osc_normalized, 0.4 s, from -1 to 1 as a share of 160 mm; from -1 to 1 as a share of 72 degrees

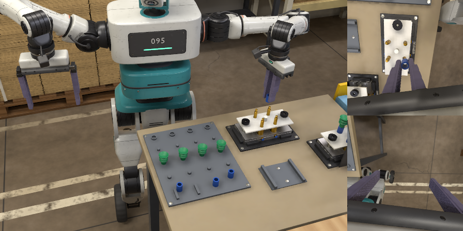R 370 -348 256, 0 0 -100, 0 -100 0, 128. L 302 380 144, 0 0 -100, -95 -32 0, 19. Base. Camera 1365 -159 991, -76 14 -64, 17 99 1

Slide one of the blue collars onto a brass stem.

[0.000, 0.000, 0.000, 0.000, 0.000, 0.000, -1.00, -0.006, 0.057, -0.115, -0.001, 0.000, 0.003, 1.00, 0.000, 0.000, 0.000]
